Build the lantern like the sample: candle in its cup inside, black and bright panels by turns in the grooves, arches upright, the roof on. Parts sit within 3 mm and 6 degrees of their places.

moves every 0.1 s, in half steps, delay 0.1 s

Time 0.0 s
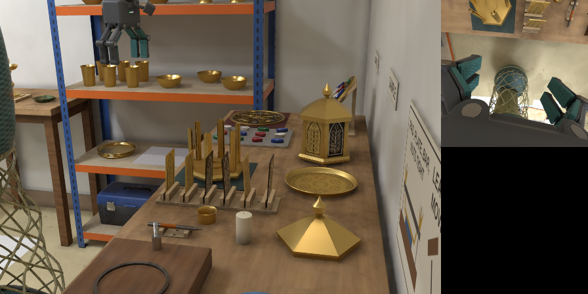C518 R441541553500600501457501410112e349424502

hold
B505500501
B517500505
B531500509
B543501513
B551501515
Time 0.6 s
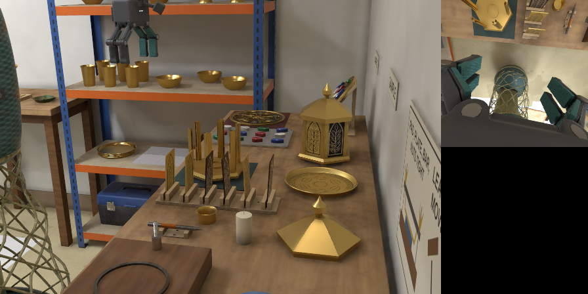C518 R450541552501600501458501409112e356424499

B553501514
B548501513
B539500511
B525500506
hold
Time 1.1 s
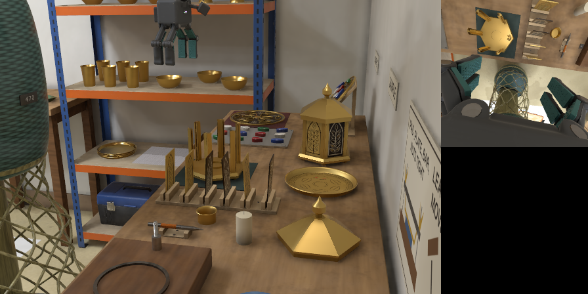C518 R475542549500600501463501407112e384424492

hold
hold
hold
hold
hold
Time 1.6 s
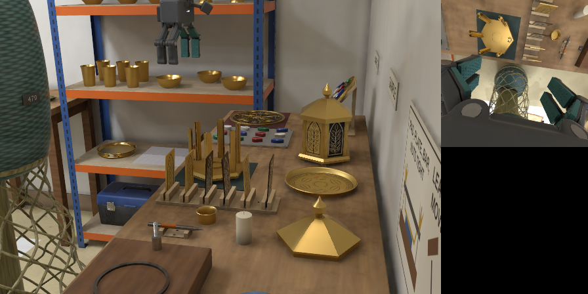C518 R475541549500600501463501407112e387424491

hold
hold
hold
hold
R505512485
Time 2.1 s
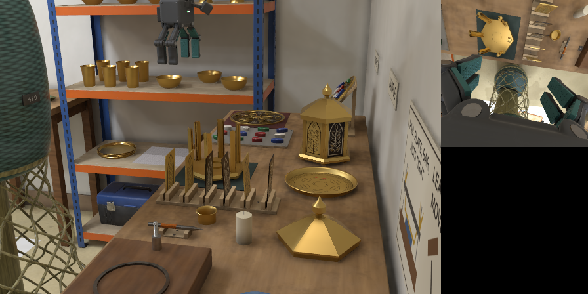C518 R475541549500600501463501407112e387424491

R510526465500498500500
R515540448500488500500
R519546438500478500500
R516542442500470500500
R514534454500466500500e520534445
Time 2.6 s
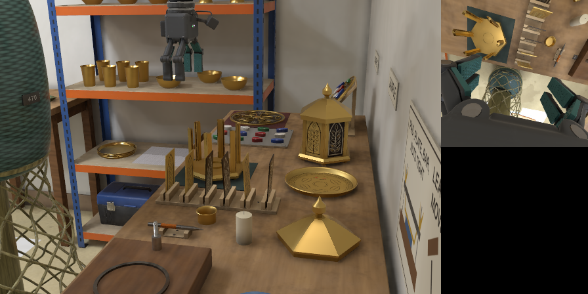C518 R479550537500600501474501403112e390429484

R511530459500464500500e520534447
R511530461498464500500e517530452
R512528464498464500500
R512528466500464500494
R510528465500464500500
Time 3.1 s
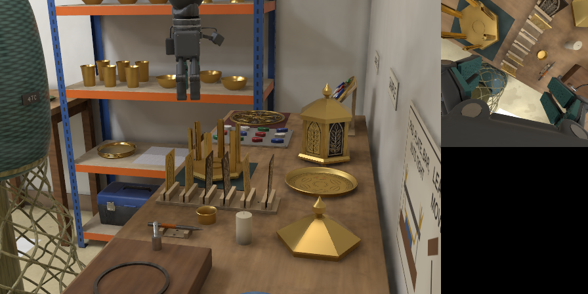C518 R482558527500600500508501400112e396438470

R510528463500464500491
R510528463500464500500
R510528465500464500494e510536457
R510530465498464500500e509536459
R512530466498464500493
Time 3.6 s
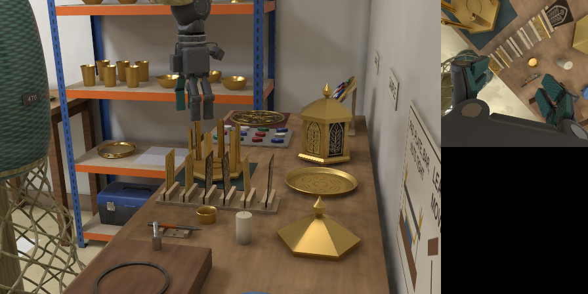C518 R485566517499600501542501409094e399447458

R512532468500464500500
R509534469500464500494
R507536469500464500500
R507536471500464500493
R509536473500464500500e509538469
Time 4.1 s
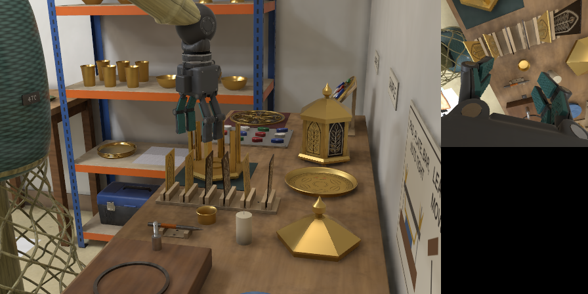C518 R488576508499600500570501429078e402457449

R508538475500464500494e509540469
R508540477500464498500e511538473
R506542479500466498500e508536475
R505544481498466500500e512538478
R505548483498464500500
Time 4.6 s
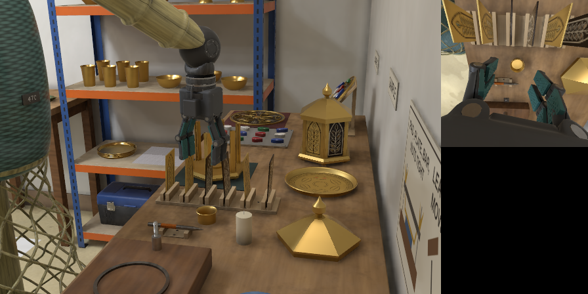C518 R490587501500600500590500456069e405467441

R505562485500466500500
R505574485500470500500
R504570490500482500500e522542492
R501558496500492500500e519534495
R500540498e514522500
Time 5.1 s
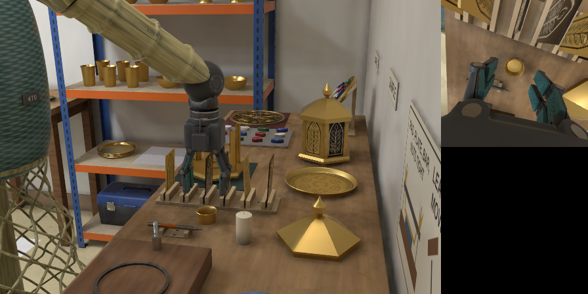C518 R491604497500600500598501480069e410479438

R500524500e508512501
R500512502
hold
hold
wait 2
R500522498
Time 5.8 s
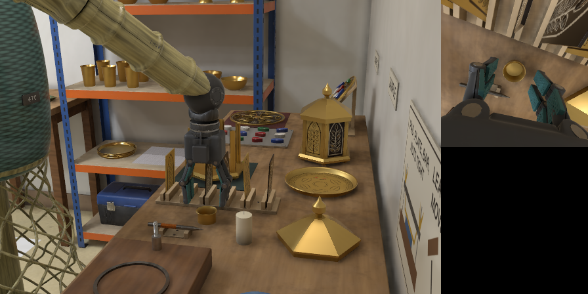C518 R491609497500600500598500480069e412482438

R498542498
R498540498
R500520500
hold
R500502500
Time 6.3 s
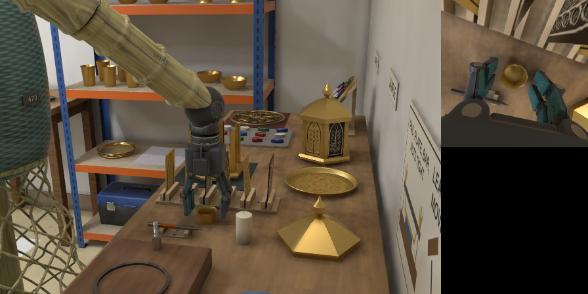C518 R491616497500600500598500480069e415485439

R500500500500500498473
R500500500
hold
hold
hold
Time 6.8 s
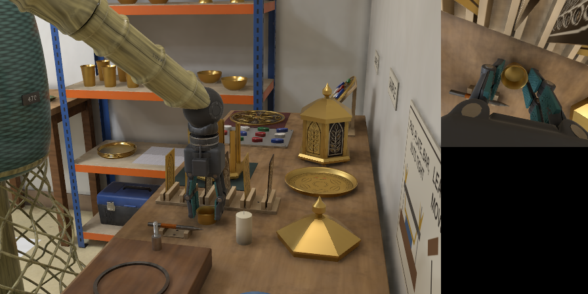C518 R491616497501600500598499480045e415485438

hold
R500478500500500502496e492492497
R500454502e485480495
R500426502e473466493
R499408504e468456496
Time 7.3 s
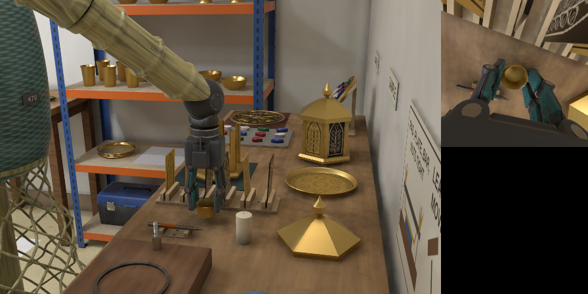C518 R491610497500600500598500480045e413483438

R500398514500498500500e467452500
R501398527500496500500e474454508
R504408545500496500500e488458522
R505422564500496500500e502462533
R506442582500496502500e518468546
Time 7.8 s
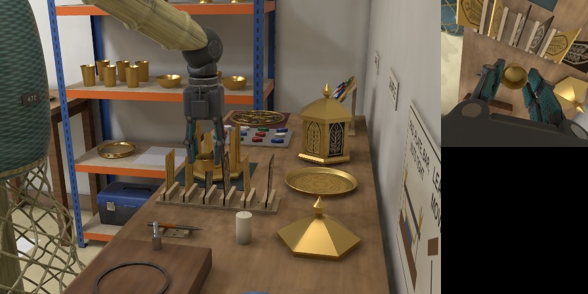C518 R492584504501600500598499482045e406471439

R505462596500496502500e531476556
R506484605500494500500e538486561
R508494607e542492562
R508498605500496500500e544496564
R508500605500494500500e543498568
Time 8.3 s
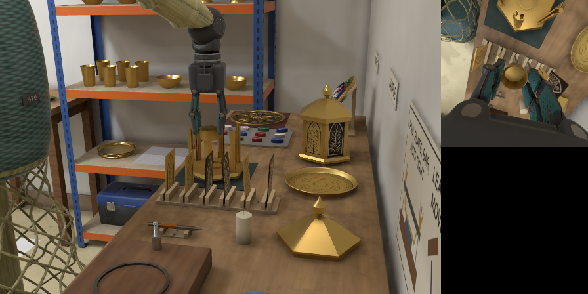C518 R493577531500600499599500486045e414465455

R506502607e541500570
R506500607500496498500e539500570
R508504607502494498500
R507516601
R504546580500496500500
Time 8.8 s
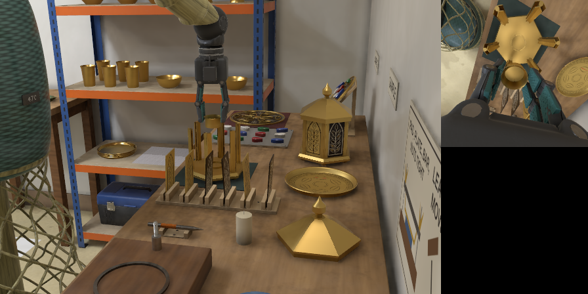C518 R494578560500600500600500491045e425465474

R503572555e542538548
R502590525e538548525
R501594504e532548514
R498582498
R498562500
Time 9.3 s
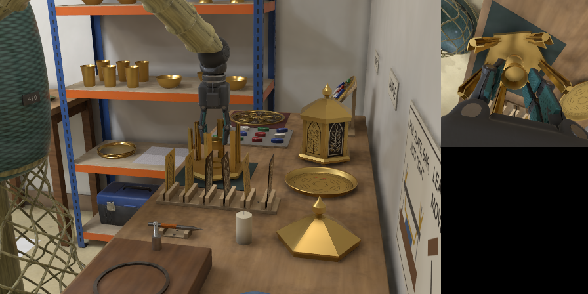C518 R495599570499600500600500493045e436475486

R500540498
R500526498
R500512498
hold
hold
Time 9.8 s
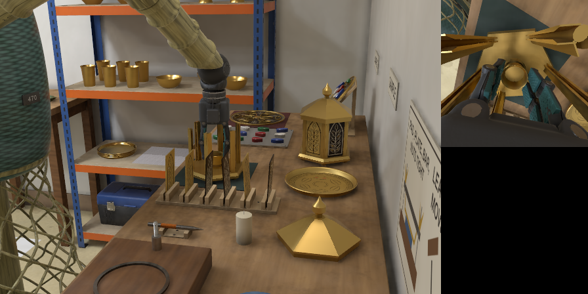C518 R495607569500600500600500493045e439480489

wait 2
R498502502502500498500
R497504504
R498508502
R500510502
R500510500
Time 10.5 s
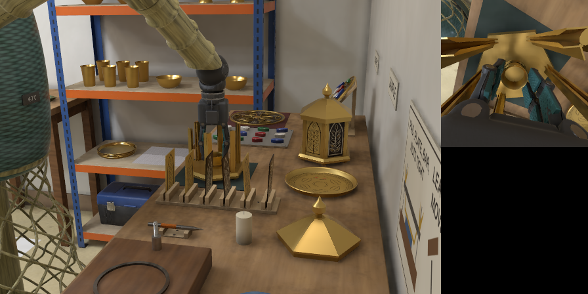C518 R494608570501600501600499493045e439480489

R500508500
R500506500
hold
hold
R500502500500500500512
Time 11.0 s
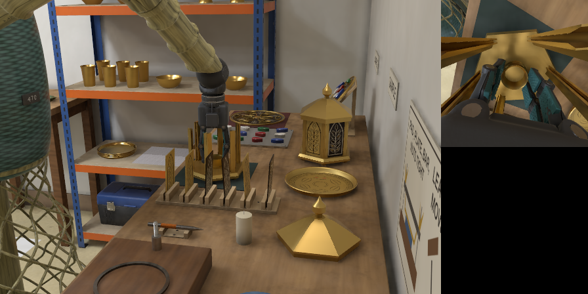C518 R495610570501600501600499493045e439481489

hold
hold
hold
R500488500
R500466502e490486488
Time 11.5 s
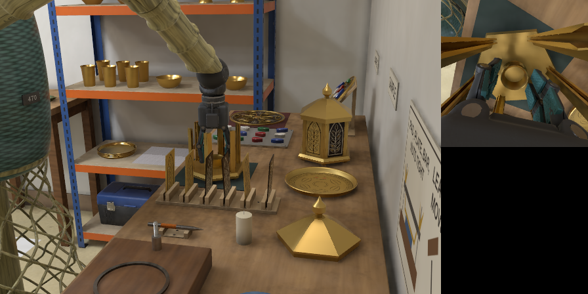C518 R495610570501600501600499493057e439481489

R500436502e480470484
R500412500e473456483
R500398490e466452476
R503400474e461456465
R509422447e464468451
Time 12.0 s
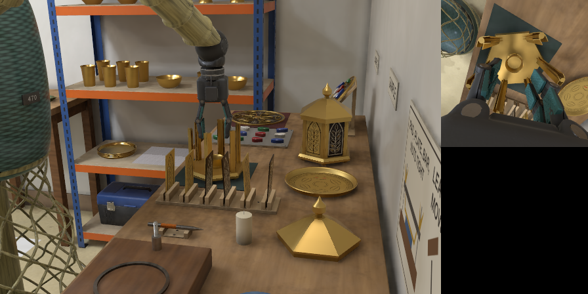C518 R495589568501600501600499493057e434472485

R514456417500504502500e466486437
R516484397500506502500e470500430
R517496389500506500500e470506428
R517498389500506500500e469506432
R517500391500506500500e471510436
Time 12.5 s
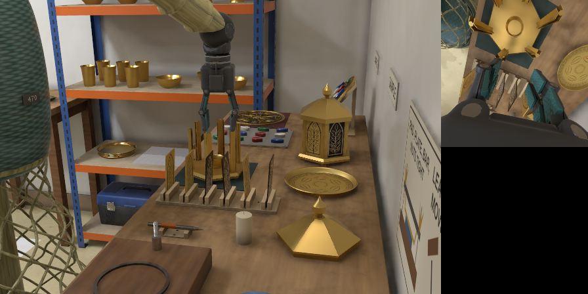C518 R499580544501600501599499489057e424468468

R517500391498506502500e470510440
R519500392498506502500e472512442
R519500392500506500500e471512446
R517500389500506500500e471514448
R517500391498506500500e470516450
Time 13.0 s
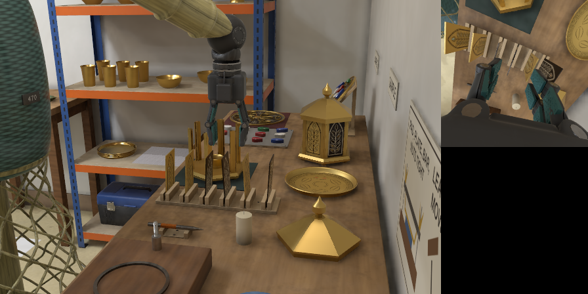C518 R504581514500600501599500483057e416472451

R517502391498506500500e474518453
R517510393e477522457
R517520393498504500500e483526460
R515538403498506500500e490534466
R514558417
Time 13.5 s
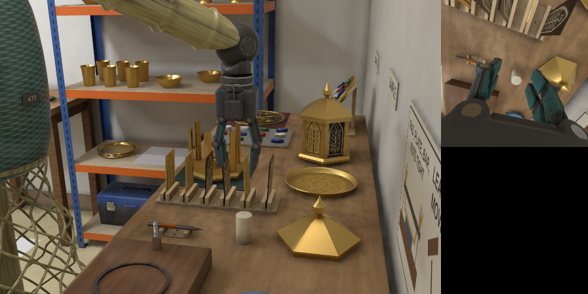C518 R509584484500600500598500479057e409478438

R511570439500502500500
R506564467
R502550486
R501536496e511520498
R500520500e507514497
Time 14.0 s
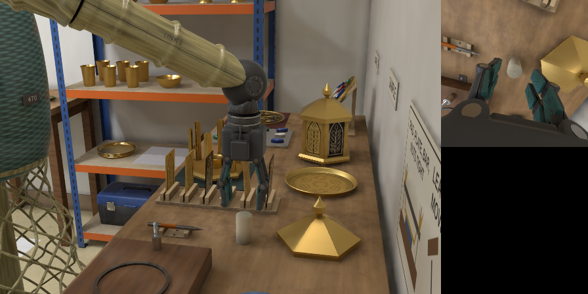C518 R511600473500600500597500477057e411487433

R500508502
hold
hold
hold
R500500500
R500502500
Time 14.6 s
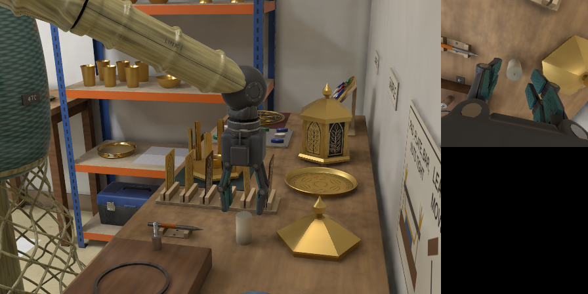C518 R511602473500600500597500477057e411489433

R502514500
R502526502
R500534502
R500532500
R500524500
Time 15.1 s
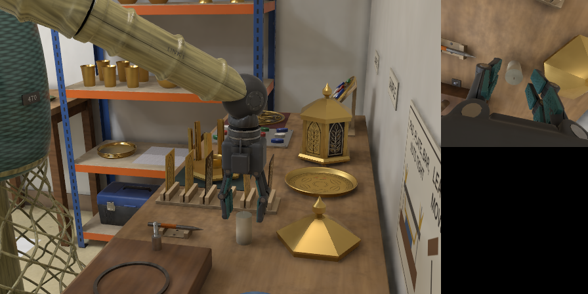C518 R512607473500600500597500477057e413491433

R500516500
R500508502
hold
hold
R500500500498500500471
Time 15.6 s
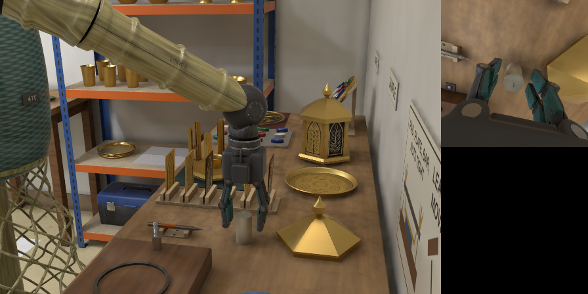C518 R512611473500600500597500477057e414493434

hold
hold
hold
hold
hold
R500476500500500500496e493496495
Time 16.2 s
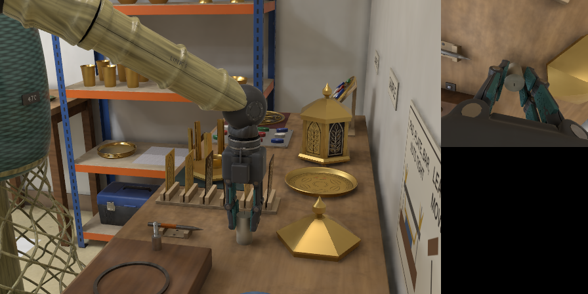C518 R512611473500600499597500477031e415493434

R500448500e485482493
R498418502e478464496
R499400508e475452502
R497394518e476448508
R495396530e481448515
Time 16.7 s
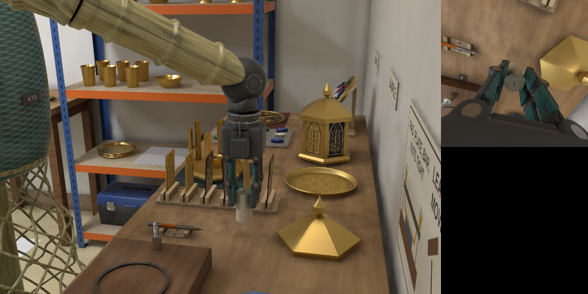C518 R512595473501600499597499477031e410486433

R493406554e488450522
R489422573
R486448593
R484470605
R483488609e523478543
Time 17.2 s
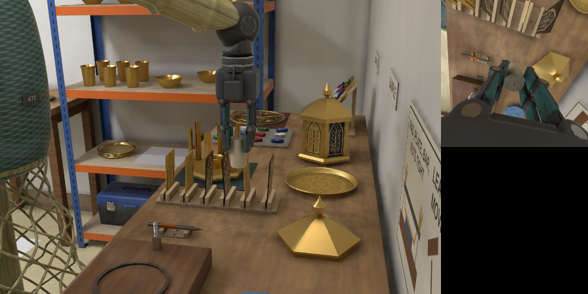C518 R509573489501600499597499477031e407472440

R483498609e527486543
R483500611e528484550
R483500611e527482553
R481498610e529484556
R483498611e528486558
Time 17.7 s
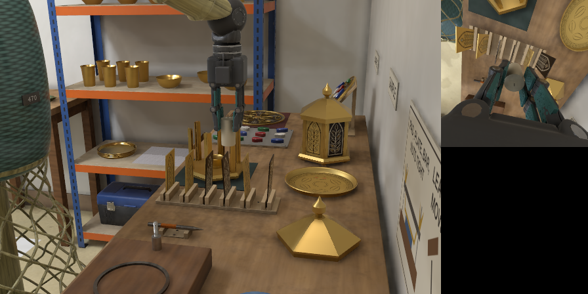C518 R504571519500600499597500477031e414466454

R483500611
R481502610
R480500612e527490566
R483502611e527494566
R483514607e530500570
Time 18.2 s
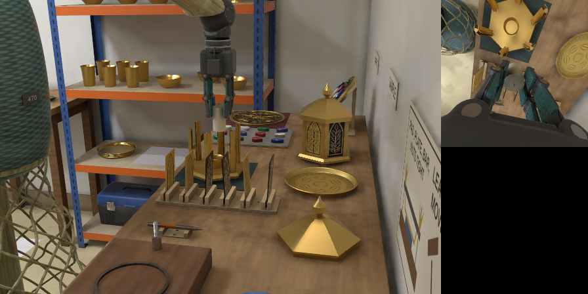C518 R498571549500600499597500477031e422462472

R485532597e533508569
R490564567e536524551
R494588532e535536531
R499586506e530538515
R500568498e521532508
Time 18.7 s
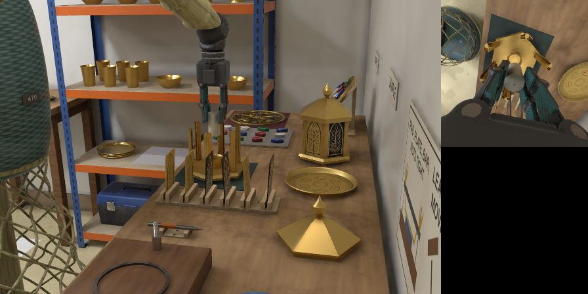C518 R495584570500600499597500477031e431466488

R498546500e515522505
R498530500
R500514498
hold
R500498500
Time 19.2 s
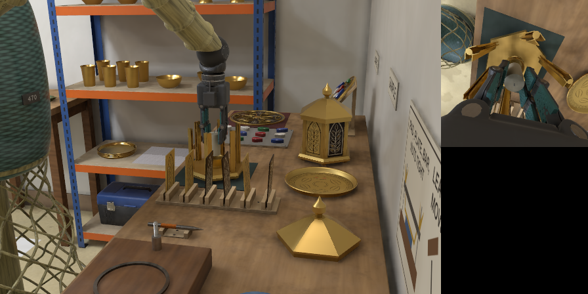C518 R495596570500600500597500477031e435472489

hold
hold
R500504500500502498500
R500510500
R500524502
R500536500
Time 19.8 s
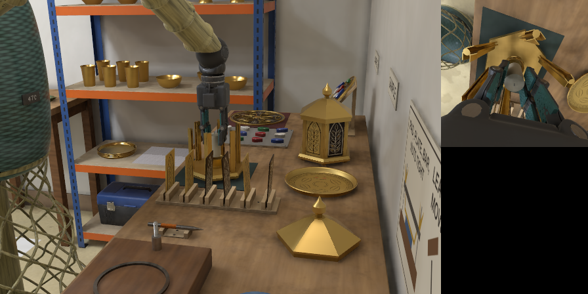C518 R495597570501600500597499476031e435472490

R500532500
R500520500
R500508502
hold
R500502500
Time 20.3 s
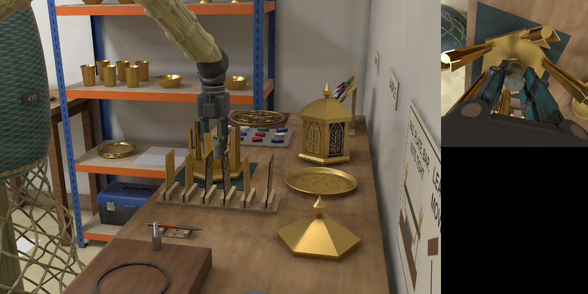C518 R495603570501600500597499476031e437475491

hold
hold
R500500498
R501498496
R499500496
R498502498
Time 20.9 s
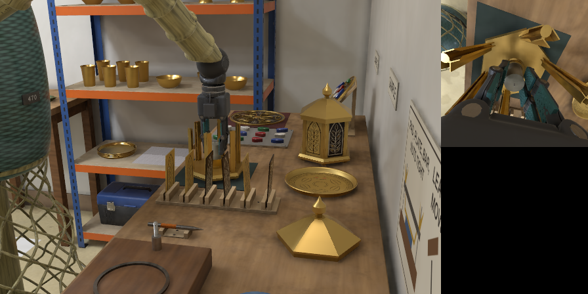C518 R495603570501600500597499476031e437475491

hold
hold
R500502500500500500512
hold
hold
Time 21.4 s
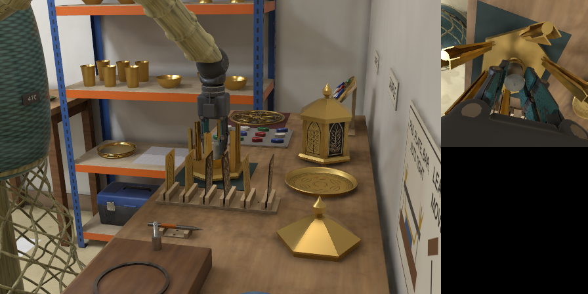C518 R495604570501600500597499476037e437474491

hold
R500488502
R500466502e490488488
R500438500
R498414498
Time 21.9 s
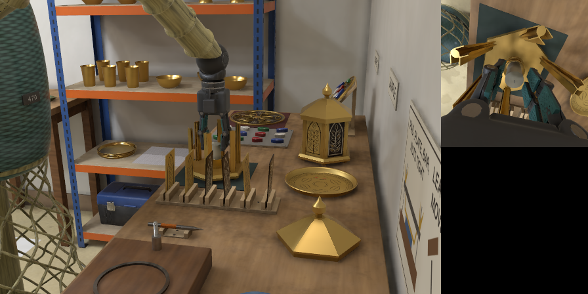C518 R495599570501600500597499476043e436473490

R489408484502500500500e461456465
R470420462508500499500e449460430
R454446437517500497493e439472396
R445472419523500494500e432492368
R440494412527498495491
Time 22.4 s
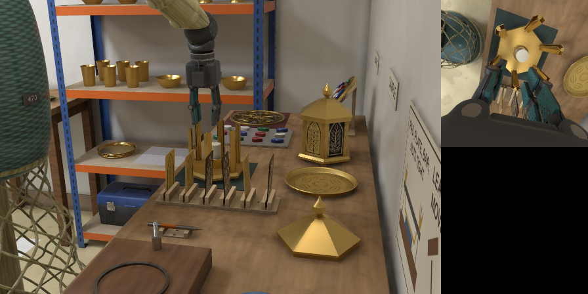C518 R488579560503600508597499476036e424463475

R438502414529498495500
R438504414529500495500e414540351
R440506416529500495500e410554354
R448512426523500496500e419552384
R461520442513500498500e442540425
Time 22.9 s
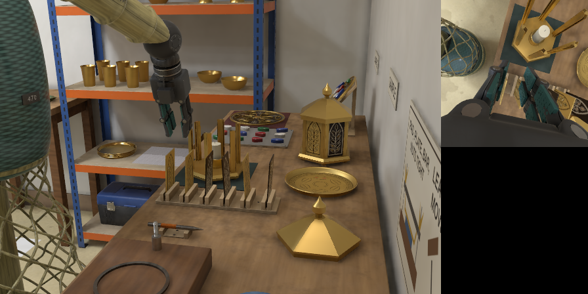C518 R472580536509593534597499476031e402470436

R473524467
R486522485
R497516493
R500508498
R500502500
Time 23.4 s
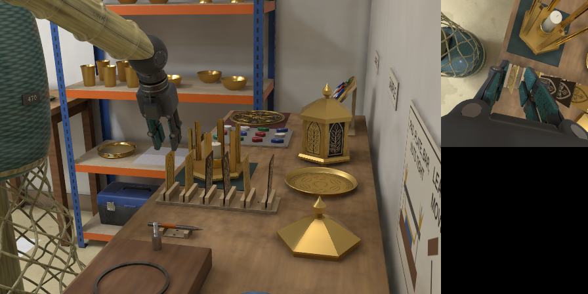C518 R467585529509592538597500476031e393476425

R500500502500500500500
hold
R500506500
R500518500502500500500
R500524502
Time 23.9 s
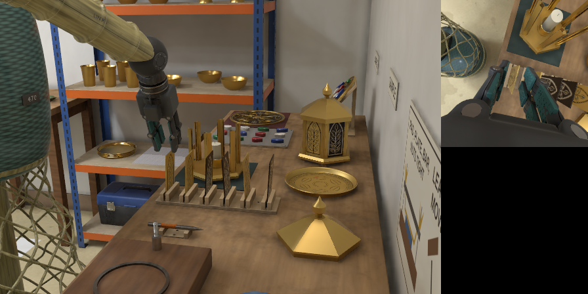C518 R467586529509592538597500476031e394476425

R502524502
R500516502500502500500
R500508500
hold
hold
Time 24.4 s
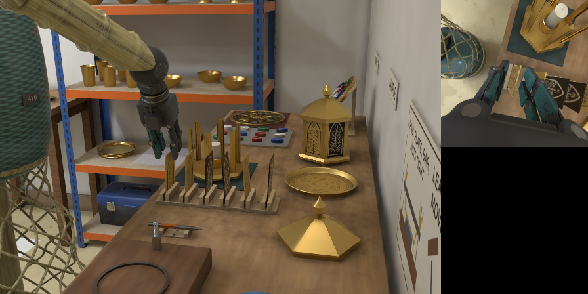C518 R467590529509592538597500476031e396478425

R500500502500500500469
hold
hold
hold
hold
